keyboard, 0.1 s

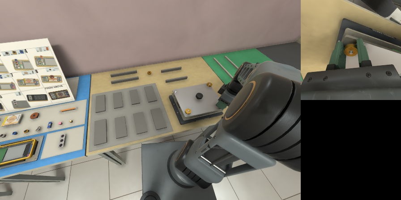R 351 470 315, 0 100 0, -70 0 -71, 26. Base. Head -4 54. Camera 549, 0 81 58, 100 0 0

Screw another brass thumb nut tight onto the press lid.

> e6 x26
